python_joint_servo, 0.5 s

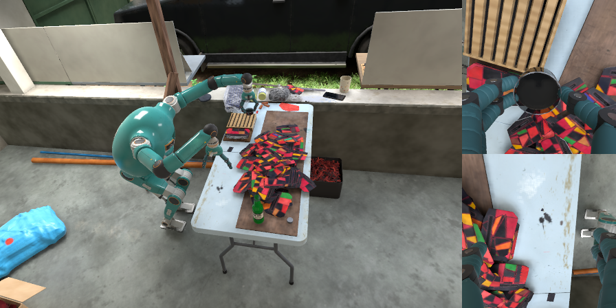R joints 123 73 -60 87 100 -112 -135, 559 -262 203, 0 0 -100, -100 -1 0, 126, tips 0 -75 145, 12 74 147, -12 74 146. L joints 122 71 -65 68 -86 107 42, 623 327 172, 1 0 -100, 97 26 1, 48, tips 0 32 145, 12 -33 146, -12 -33 147. Torso joints 290. Base. Camera 1028 -1362 1312, -25 71 -66, 97 23 -11
right.servo_j([2.151, 1.271, -1.040, 1.519, 1.753, -1.946, -2.356])
right.gripper.move(0.126)
right.move_thumb(0.000, -0.075, 0.145)
right.move_index(0.012, 0.074, 0.147)
right.move_middle(-0.012, 0.074, 0.146)
left.servo_j([2.132, 1.232, -1.128, 1.189, -1.506, 1.870, 0.732])
left.gripper.move(0.048)
left.move_thumb(0.000, 0.032, 0.145)
left.move_index(0.012, -0.033, 0.146)
left.move_middle(-0.012, -0.033, 0.147)
torso.move(0.290)
base.move(0.000, 0.000, 0.000)

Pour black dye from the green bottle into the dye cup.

right.servo_j([2.151, 1.271, -1.041, 1.518, 1.752, -1.947, -2.358])
right.move_thumb(0.000, -0.075, 0.146)
left.gripper.move(0.034)
left.move_thumb(0.000, 0.024, 0.144)
left.move_index(0.012, -0.026, 0.145)
left.move_middle(-0.012, -0.026, 0.146)
base.move(-0.018, 0.084, -0.002)
